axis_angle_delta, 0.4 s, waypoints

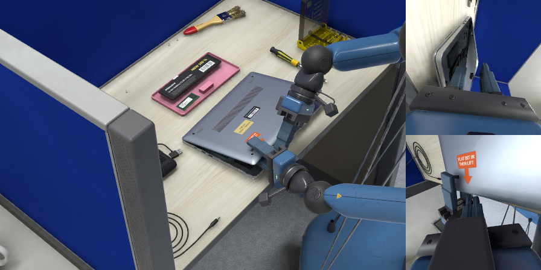R 320 0 61, 33 58 -75, -37 -65 -67, 3. L 384 6 55, 71 -70 -8, 7 -4 100, 31. Base. Camera 312 1100 1229, 12 -69 -72, -99 -13 -5

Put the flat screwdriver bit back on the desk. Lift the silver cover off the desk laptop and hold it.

right position: 0.0 0.0 0.0; rotation: -0.31 -0.55 -0.78 0.2; gripper: 0.0
left position: 0.0 0.1 0.0; rotation: 0.91 0.14 0.40 0.1; gripper: 0.0
base: 0.0 0.0 0.0
